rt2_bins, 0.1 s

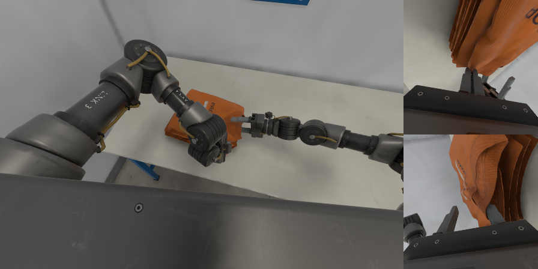R 489 -112 114, 23 92 -32, -7 -31 -95, 59. L 394 -81 98, 51 -46 -73, 82 -1 57, 3. Base. Head 5 60. Camera 117 6 647, 50 4 -87, 9 -100 0

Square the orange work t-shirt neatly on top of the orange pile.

0 126 123 128 128 128 128 117 128 128 128 128 128 128 244 128 128 128 128 128
